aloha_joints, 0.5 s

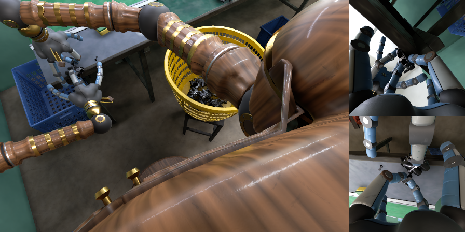R joints 7 75 -77 73 57 -100 16, 797 52 788, 20 -16 -97, 70 71 3, 6, tips 0 -13 178, 116 0 177, 0 13 178, -116 0 177. L joints 37 66 -126 113 -38 -91 110, 732 74 764, 100 0 0, 0 0 -100, 18, tips 0 20 177, 116 0 177, 0 -18 178, -116 0 177. Torso joints 159. Camera 87 -32 1380, 34 -23 -91, -56 -83 0
[0.641, 1.153, -2.204, 1.964, -0.670, -1.584, 1.920, 0.09, 0.000, 0.020, 0.177, 0.116, 0.000, 0.177, 0.000, -0.018, 0.178, -0.116, 0.000, 0.177, 0.123, 1.302, -1.349, 1.277, 0.989, -1.740, 0.279, 0.03, 0.000, -0.013, 0.178, 0.116, 0.000, 0.177, 0.000, 0.013, 0.178, -0.116, 0.000, 0.177, 0.159]

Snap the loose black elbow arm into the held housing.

[0.642, 1.153, -2.204, 1.965, -0.669, -1.583, 1.920, 0.02, 0.000, -0.002, 0.164, 0.116, 0.000, 0.177, 0.000, 0.016, 0.154, -0.115, 0.000, 0.177, 0.128, 1.287, -1.357, 1.276, 0.977, -1.726, 0.269, 0.00, 0.000, 0.011, 0.162, 0.116, 0.000, 0.177, 0.000, -0.019, 0.154, -0.116, 0.000, 0.177, 0.159]
